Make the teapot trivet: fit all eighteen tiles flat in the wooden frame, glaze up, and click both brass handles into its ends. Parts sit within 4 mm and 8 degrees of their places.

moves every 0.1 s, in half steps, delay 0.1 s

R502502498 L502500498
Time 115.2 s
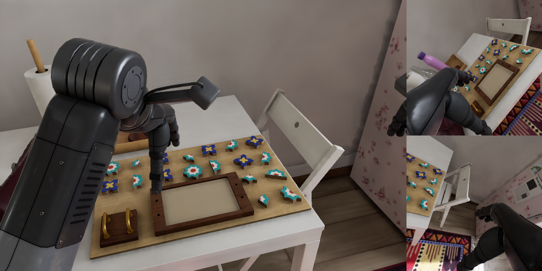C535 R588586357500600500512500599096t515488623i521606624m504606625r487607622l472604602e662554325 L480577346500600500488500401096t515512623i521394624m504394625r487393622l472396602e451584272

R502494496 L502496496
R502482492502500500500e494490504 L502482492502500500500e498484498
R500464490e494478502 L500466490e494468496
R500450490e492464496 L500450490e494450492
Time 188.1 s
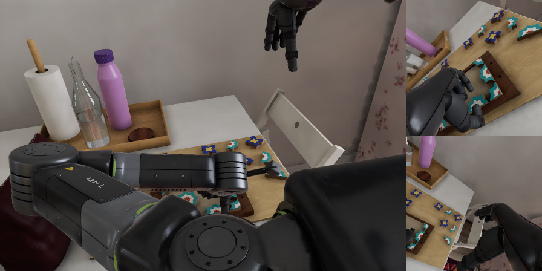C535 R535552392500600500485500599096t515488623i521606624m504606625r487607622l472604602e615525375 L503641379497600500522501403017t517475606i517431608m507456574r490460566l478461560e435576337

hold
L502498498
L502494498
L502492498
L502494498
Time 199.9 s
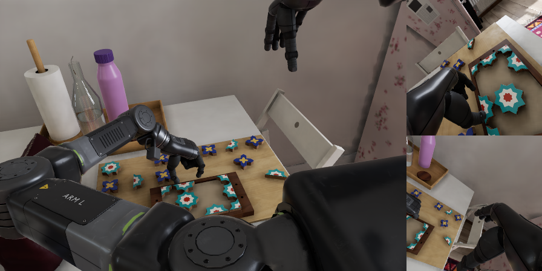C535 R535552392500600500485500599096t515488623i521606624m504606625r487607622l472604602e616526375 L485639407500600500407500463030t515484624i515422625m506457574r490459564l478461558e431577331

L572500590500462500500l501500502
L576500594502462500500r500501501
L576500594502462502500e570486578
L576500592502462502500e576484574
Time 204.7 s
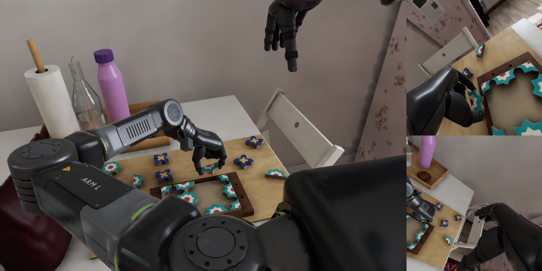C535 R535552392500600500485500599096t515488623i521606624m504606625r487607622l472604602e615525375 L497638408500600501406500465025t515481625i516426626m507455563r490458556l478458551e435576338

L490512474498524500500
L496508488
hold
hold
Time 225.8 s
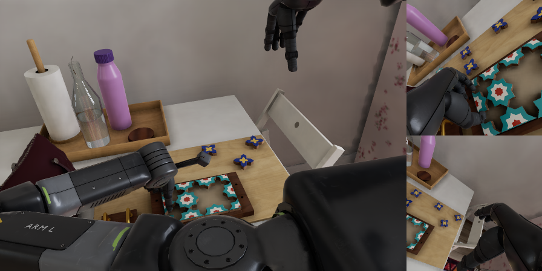C535 R535552392500600500485500599096t515488623i521606624m504606625r487607622l472604602e616526375 L468639387500600498530498405030t515485624i515422626m507456573r490460564l478460556e421574309

L434498558500464502500e508492530
L426502564500462502500l500500502
L422500568502462502500r500500501l500500502
L422500566502464502500
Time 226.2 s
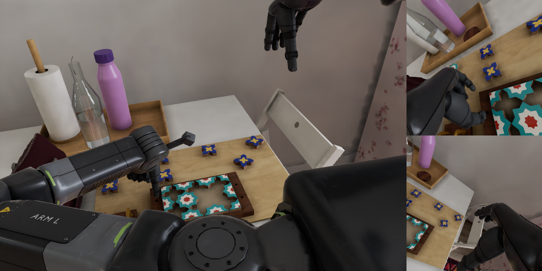C535 R535552392500600500485500599096t515488623i521606624m504606625r487607622l472604602e616525375 L454638399501600498553498415030t515485624i515422626m507456574r490460566l478460558e423574315

L422500566502464502500
L422500566502464500500l501501500
L422500566502462502500
L422498566502462502500e530498560
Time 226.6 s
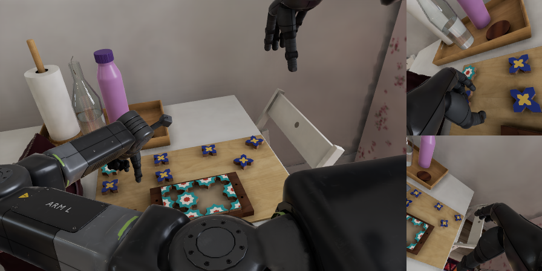C535 R535552392500600500485500599096t515488623i521606624m504606625r487607622l472604602e616525375 L437639413501600499572498431030t515484624i515422626m507456574r490460566l479461559e427575325

L428504562502464502500
L434510556502464502500
L452516542502466502500
L468516528502472502500
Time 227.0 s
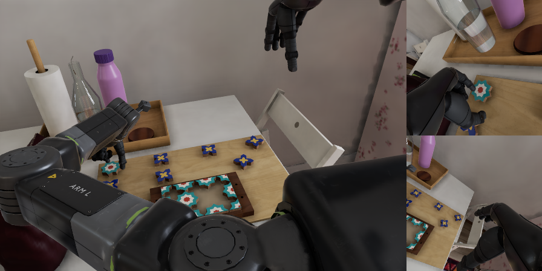C535 R535552392500600500485500599096t515488623i521606624m504606625r487607622l472604602e616525375 L424639424501600499586499449030t515484624i515422626m507456574r490460566l479461559e432576334

L484514514500480502500
L494508504500490502500
hold
hold
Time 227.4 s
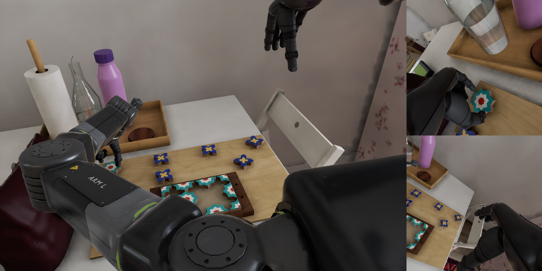C535 R535552392500600500485500599096t515488623i521606624m504606625r487607622l472604602e616525375 L419642428500600499593499463030t515484624i515422626m507456574r490460566l479461559e437578340

hold
L502514498t500504500i500495500
L502526498
L502530498
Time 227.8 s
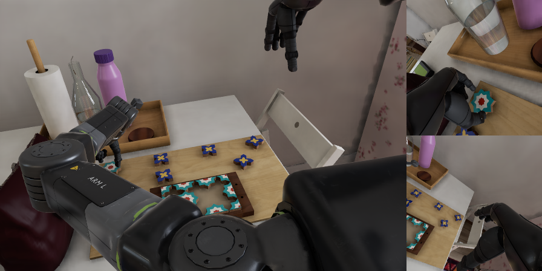C535 R535552392500600500485500599096t515488623i521606624m504606625r487607622l472604602e616525375 L419643428500600500593500462031t515485624i515421626m507456574r490460566l479461559e437578340

L502524500i500499500
L502514498
L502504498
hold
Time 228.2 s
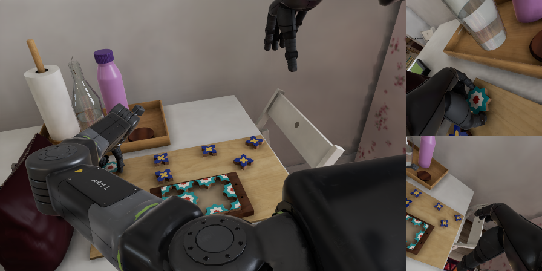C535 R535552392500600500485500599096t515488623i521606624m504606625r487607622l472604602e616525375 L419648428500600500593500462036t515488624i515418626m507456574r490460566l479461559e438581341

hold
Lt500495500i500505500
hold
Lt500495500i500505500
Lt500496500i500505500
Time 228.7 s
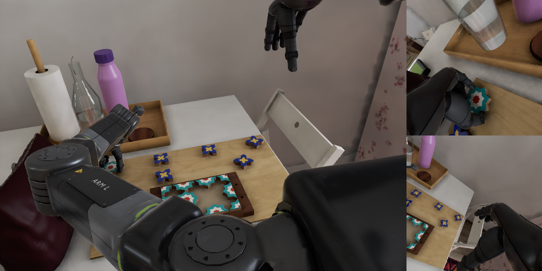C535 R535552392500600500485500599096t515488623i521606624m504606625r487607622l472604602e616525375 L419648428500600500593500462031t515485624i515421626m507456574r490460566l479461559e438581341

Lt500498500i500503500
Lt500494499i501507499m500500498r500500498l500499499
Lt500490498i501510498m500500497r500500497l500500497
Lm500500497r500500497l501500497
L502496498t501489499i501511499m500500497r500500497l501500497
L502486498m500500497r500500497
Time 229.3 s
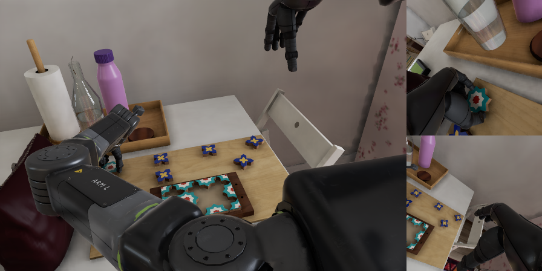C535 R535552392500600500485500599096t515488623i521606624m504606625r487607622l472604602e616525375 L419648428500600500593500462029t515484624i515424625m507456571r490460563l479461556e438581341

L504474498m500500497r500500497l500500498
L508466496500504500500m500500497r500500497l500500498
L522462490500508500500e486474486
L544460480500514500500m500500497r500499497l500499498
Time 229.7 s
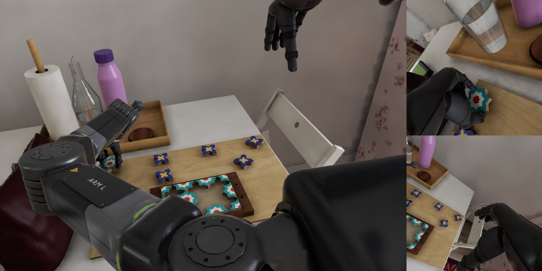C535 R535552392500600500485500599096t515488623i521606624m504606625r487607622l472604602e616525375 L421642427500600500592500460029t515484624i515424626m507456567r490460559l479461554e436578339

L566466470500516500500
L586482458500518500500m500500497
L598494454500518500500m500499498r500499499l500499499
L602502450500518500500e488494482
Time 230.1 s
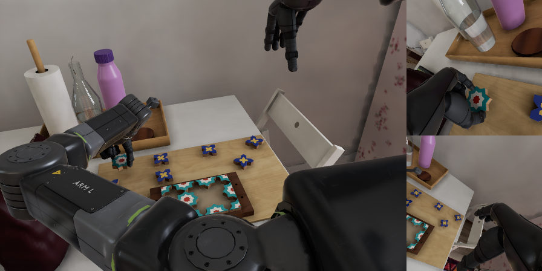C535 R535552392500600500485500599096t515488623i521606624m504606625r487607622l472604602e616525375 L434637421500600500587500451029t515484624i515424626m507456564r490459557l479460552e433575334

L602502452500518500500e494494490
L602502452498518500500r499499499l500499499e498496496
L602502452498518500500e502498504
L604502450498518498500
